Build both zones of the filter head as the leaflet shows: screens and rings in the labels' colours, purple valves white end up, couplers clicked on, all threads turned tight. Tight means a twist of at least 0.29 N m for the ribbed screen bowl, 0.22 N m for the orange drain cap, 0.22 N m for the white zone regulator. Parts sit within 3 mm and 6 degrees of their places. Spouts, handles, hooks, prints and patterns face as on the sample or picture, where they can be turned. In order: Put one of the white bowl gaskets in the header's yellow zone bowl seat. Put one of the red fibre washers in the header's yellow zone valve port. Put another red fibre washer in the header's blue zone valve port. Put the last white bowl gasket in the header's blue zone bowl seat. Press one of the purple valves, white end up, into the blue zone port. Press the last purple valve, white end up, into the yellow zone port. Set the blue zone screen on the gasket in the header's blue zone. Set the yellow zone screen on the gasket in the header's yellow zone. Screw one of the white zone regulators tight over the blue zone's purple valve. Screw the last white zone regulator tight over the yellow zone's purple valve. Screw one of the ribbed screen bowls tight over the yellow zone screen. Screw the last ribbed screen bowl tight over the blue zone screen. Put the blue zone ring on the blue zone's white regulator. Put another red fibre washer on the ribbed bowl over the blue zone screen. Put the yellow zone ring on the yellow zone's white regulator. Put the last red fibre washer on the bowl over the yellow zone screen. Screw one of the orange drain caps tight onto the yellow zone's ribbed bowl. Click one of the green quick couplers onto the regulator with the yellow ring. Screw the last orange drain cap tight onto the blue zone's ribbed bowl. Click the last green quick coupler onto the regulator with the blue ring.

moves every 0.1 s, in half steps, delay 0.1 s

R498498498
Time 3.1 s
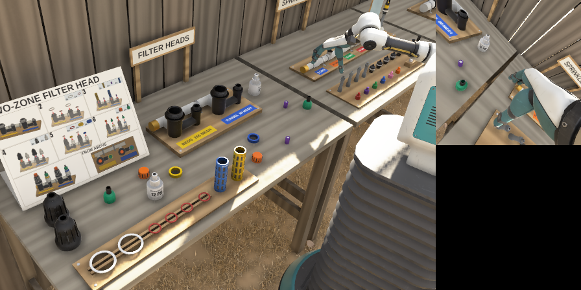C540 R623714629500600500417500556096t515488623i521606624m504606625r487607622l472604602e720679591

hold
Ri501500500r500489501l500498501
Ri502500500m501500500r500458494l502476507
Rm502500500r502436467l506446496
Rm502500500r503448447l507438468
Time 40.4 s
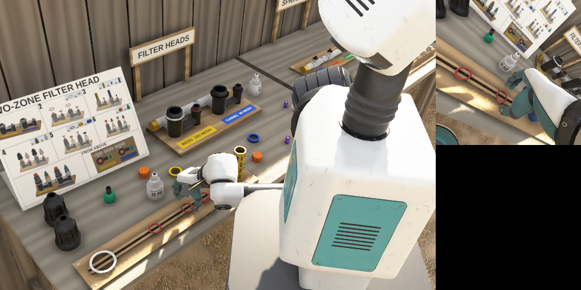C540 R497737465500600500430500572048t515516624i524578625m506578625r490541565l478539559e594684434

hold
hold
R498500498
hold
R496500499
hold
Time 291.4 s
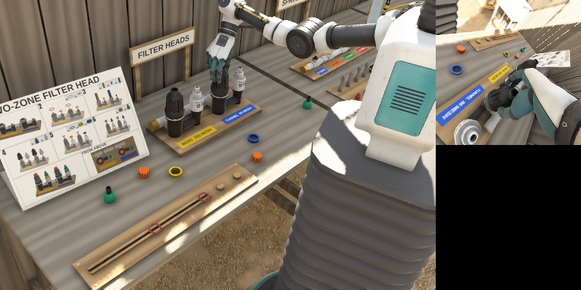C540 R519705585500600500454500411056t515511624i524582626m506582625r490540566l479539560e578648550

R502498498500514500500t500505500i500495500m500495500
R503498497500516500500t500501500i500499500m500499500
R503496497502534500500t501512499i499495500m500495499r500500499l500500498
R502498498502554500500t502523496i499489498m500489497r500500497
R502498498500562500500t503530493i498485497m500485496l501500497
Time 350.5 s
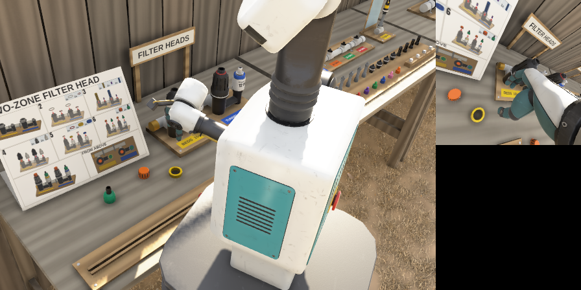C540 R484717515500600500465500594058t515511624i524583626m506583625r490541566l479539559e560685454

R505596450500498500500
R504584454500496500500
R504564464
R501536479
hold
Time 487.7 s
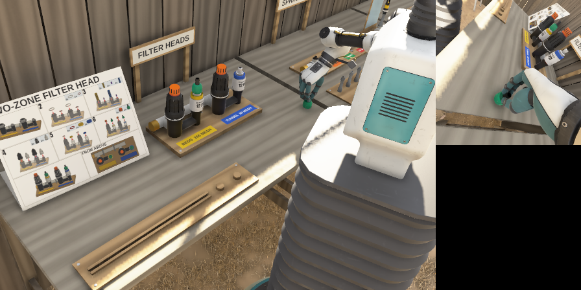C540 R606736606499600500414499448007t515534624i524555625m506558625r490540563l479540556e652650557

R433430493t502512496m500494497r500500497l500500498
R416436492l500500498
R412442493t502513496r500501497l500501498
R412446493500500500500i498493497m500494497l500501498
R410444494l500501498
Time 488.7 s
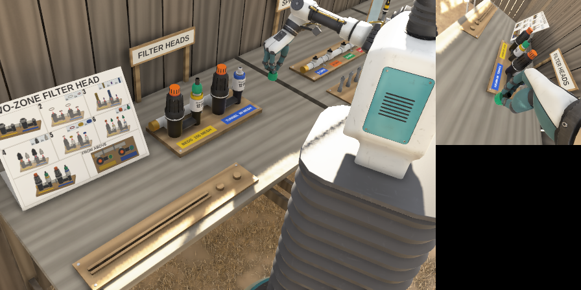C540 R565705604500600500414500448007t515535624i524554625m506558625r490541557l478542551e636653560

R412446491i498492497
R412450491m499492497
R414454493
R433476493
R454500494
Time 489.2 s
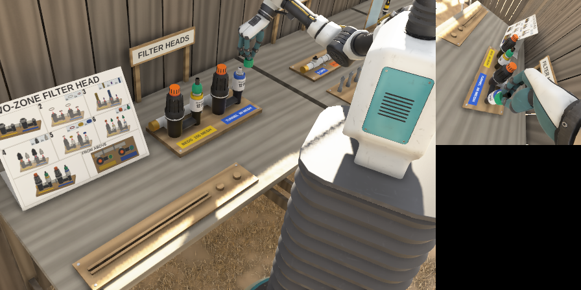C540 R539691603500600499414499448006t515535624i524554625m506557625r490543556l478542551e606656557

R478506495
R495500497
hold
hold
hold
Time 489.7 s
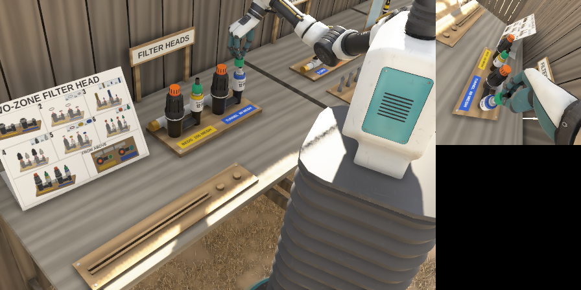C540 R535693603500600500414500448006t515535624i524554625m506557625r490543556l478542551e602656556

hold
hold
R503496497
hold
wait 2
R507496494
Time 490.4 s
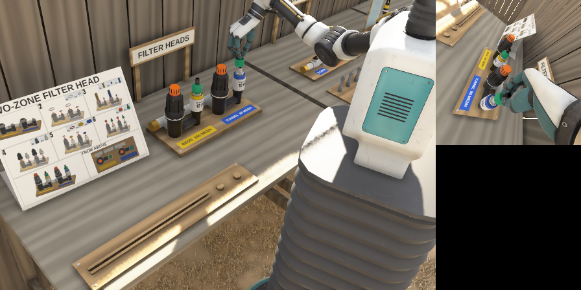C540 R535693603500600500414500448006t515535624i524554625m506557625r490543556l478542551e602657556

R511496493
R509496494
R505494495
hold
hold
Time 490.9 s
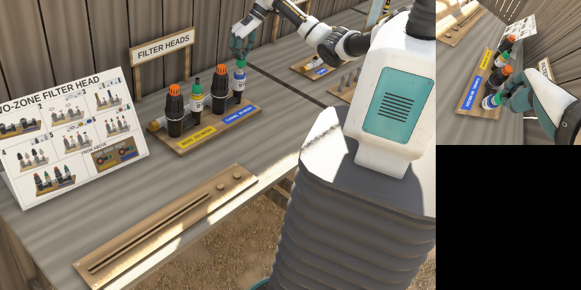C540 R537693602500600500414500448006t515535624i524554625m506557625r490543556l478542551e605657556

hold
R502502498
R502506498
R501508496
R499508496
R502508498
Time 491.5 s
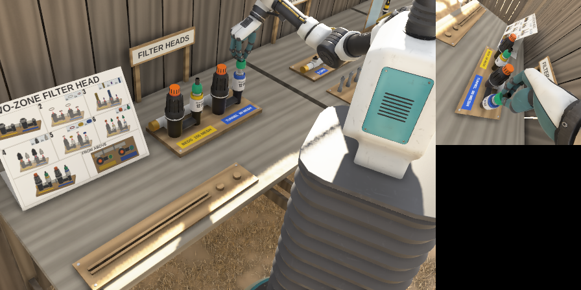C540 R537695602500600500414500448006t515535624i524554625m506557625r490543556l478542551e605658556

R502506498
R502506498
R501508496
R501508496
R501508496
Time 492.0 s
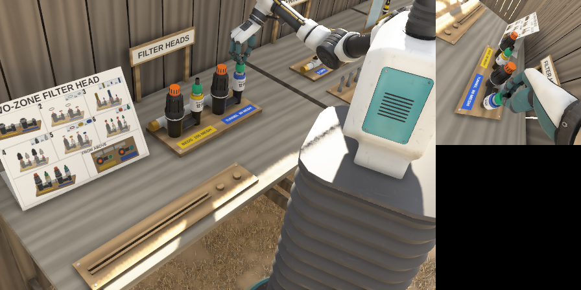C540 R536698602500600500414500448006t515535624i524554625m506557625r490543556l478542551e604658556

R502506498
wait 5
R501498496
R501502496
R501506496
R501510496
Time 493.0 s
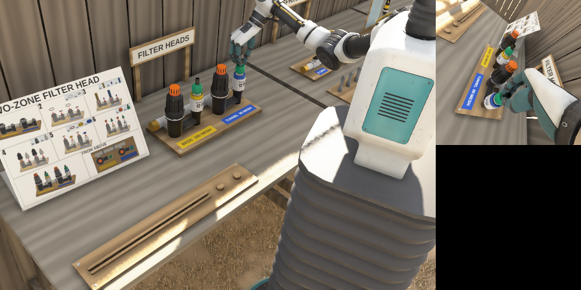C540 R536700602500600500414500448006t515535624i524554625m506557625r490543556l478542551e604659555

R501514496
R502518498
R502520498
R503524497
R503528497
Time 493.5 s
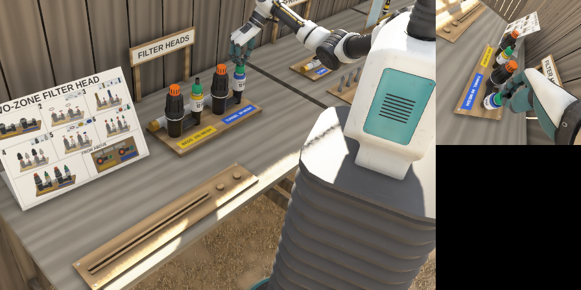C540 R536700602499600500414499448006t515534624i524553625m506557624r490543556l478542551e603659555

R503532497
R503536497
R503540497
R503542497
R497502503500500500500
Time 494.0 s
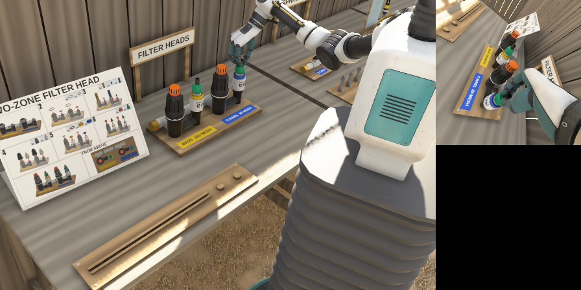C540 R536700602498600501415498448006t515533624i524553625m506556624r490543556l478542551e603659555

hold
Rt501516495m500494497
hold
hold
hold
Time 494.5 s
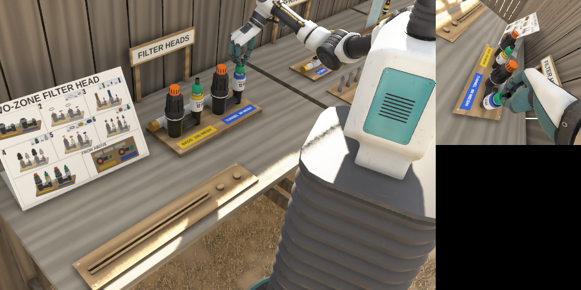C540 R536700603498600500415498448006t516534624i524554625m506556624r490543556l478542551e604659555

R499496496499500496500
R503490495499500494500
R503488495
hold
hold
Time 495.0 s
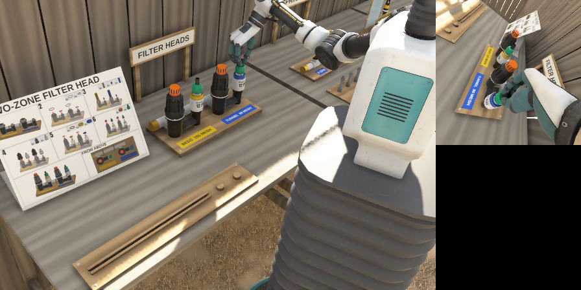C540 R536700603500600500414500448006t516534624i524554625m506557625r490543556l478542551e604659555

R503494495t501511497i498494498m500495498
R501498496t500504499i499498499m500498499
Rt500499500i500501500m500501500
Rt500497500i500503500m500503500
Rt500495500i500505500m500505500
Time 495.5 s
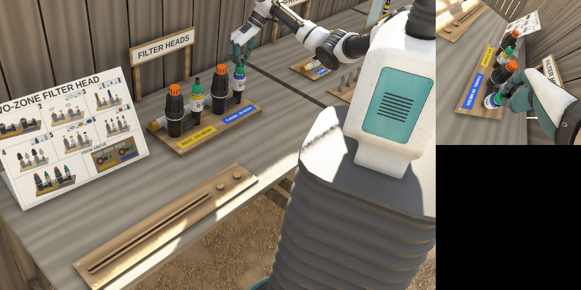C540 R536700602500600500414500448008t516533624i524555626m506557625r490543556l478542551e604659555

Rt500492499i501512499m500509500r500498504l501498502
Rt500496500i500510500m501508500r500499504l500499502
Ri500506500m501504500r500498507l501498506
R503492495t500496500i499506500m501505500l500499503
R505470493t500484500i499516500m500516500r500500504l501498503
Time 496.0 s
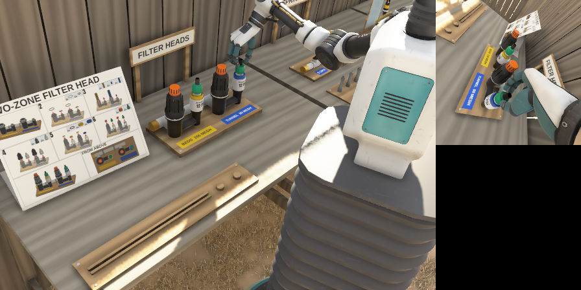C540 R536700602500600500415500448025t515527624i524567625m506567625r490541560l478540554e603659555

R511444487t500483500i500517500m500517500r500500502l500499503
R528436471r500500502
R547442453i500505500m500505500
R560458439500500502500r500500501l500500501
R563470434
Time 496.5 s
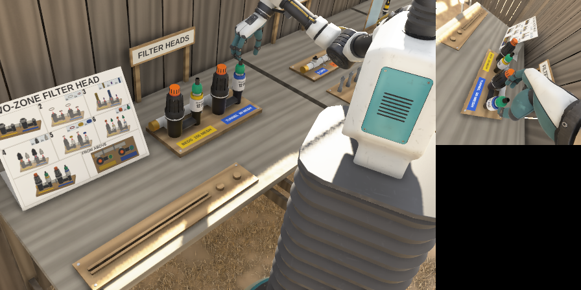C540 R542689597500600500414501448059t515510624i524584625m507584625r490541565l478539559e616658558

R554480441
R541484454
R520490471
hold
hold
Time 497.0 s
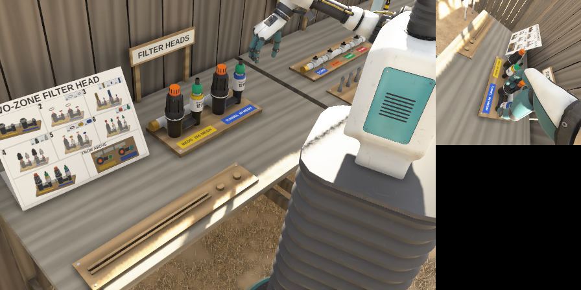C540 R554684584499600501414500448060t515509624i524584625m507584625r490541566l478539559e643646562

hold
hold
hold
R502496498
hold
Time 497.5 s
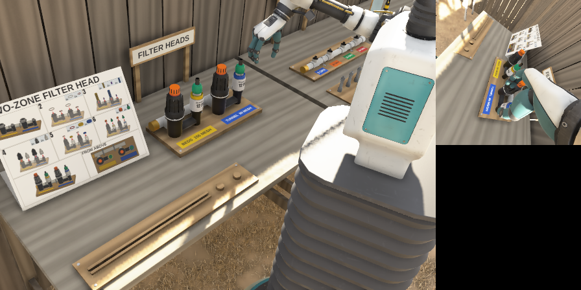C540 R554684584499600500414500448060t515509624i524584625m507584625r490541566l478539559e643646562

hold
hold
hold
hold
hold
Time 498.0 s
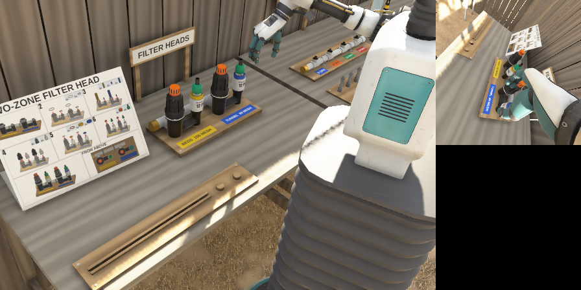C540 R554684584499600500414500448060t515509624i524584625m507584625r490541566l478539559e643645562

hold
hold
hold
hold
hold
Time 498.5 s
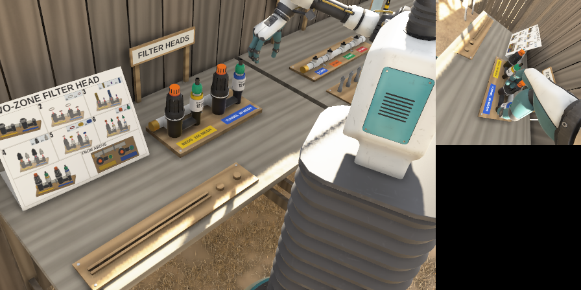C540 R554684584499600500414500448060t515509624i524584625m507584625r490541566l478539559e643645562

done
